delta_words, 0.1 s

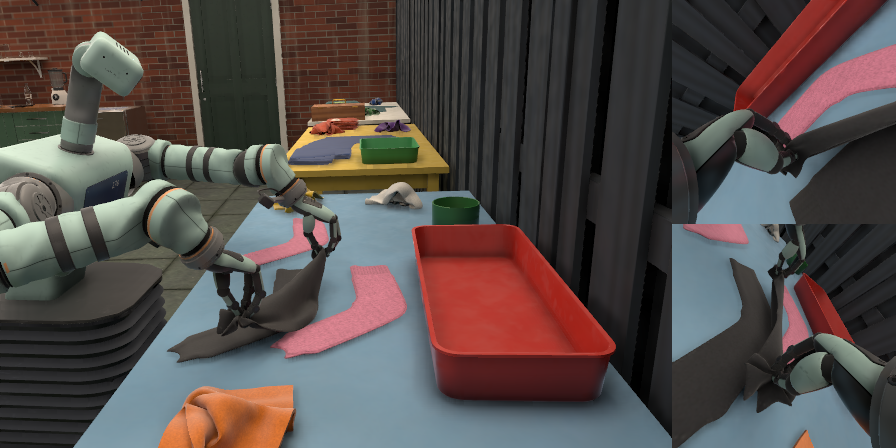R -159 356 746, 0 100 -1, 81 0 59, 0, tips 14 38 103, 21 46 105, 4 46 105. L -41 356 1008, 0 100 0, -100 0 -4, 0, tips 15 -34 103, 19 -48 105, 4 -47 104. Base. Camera 425, -1 29 96, 100 4 0

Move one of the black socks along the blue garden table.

R left 11 down 13 away 5 tipaway 0t502518492i496486494m500494497 L left 12 down 13 away 6 tipaway 0 close 1t501481491i498513495m500505498 B500500500
